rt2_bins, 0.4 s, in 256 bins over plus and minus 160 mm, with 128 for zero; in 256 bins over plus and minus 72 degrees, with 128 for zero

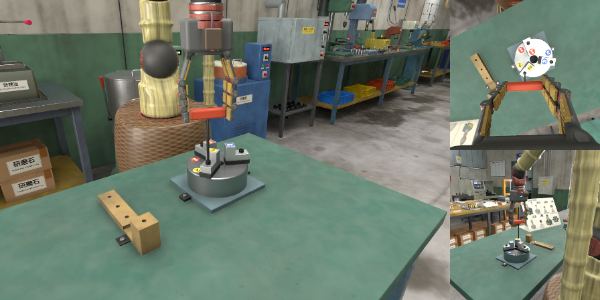R 518 51 212, 0 1 -100, -5 100 1, 79. Camera 1087 -90 388, -87 28 -41, 30 96 2

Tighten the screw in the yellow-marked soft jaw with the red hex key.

0 128 128 128 129 128 38 120
